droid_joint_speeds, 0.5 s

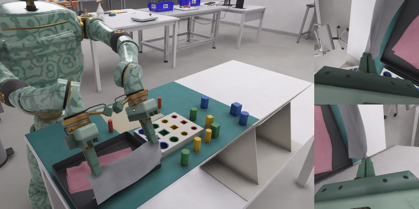R joints 75 -9 -9 48 148 96 75, 760 -121 913, 52 0 -85, 85 -1 52, 2. L joints 100 1 -98 38 93 -69 -28, 763 70 916, 53 -1 -85, -85 1 -53, 2. Torso joints 252. Base. Camera 1198 -311 1367, -64 59 -49, 67 74 1

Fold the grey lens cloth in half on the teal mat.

[0.08, -0.03, 0.07, -0.37, 0.08, -0.27, 0.10, 1.00, -0.15, -0.27, 0.08, -0.59, 0.07, 0.09, -0.39, 1.00, 0.090, 0.000, 0.000, 0.000]
